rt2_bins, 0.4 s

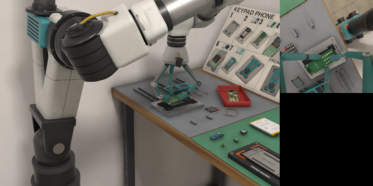R 424 20 13, -5 -2 -100, -56 83 1, 35, tips 0 -26 167, 16 10 164, -22 15 169. Camera -221 -925 537, 44 81 -39, 87 -49 -1

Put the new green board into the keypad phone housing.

0 128 128 126 128 128 128 227 128 128 128 128 128 128 128 128 128
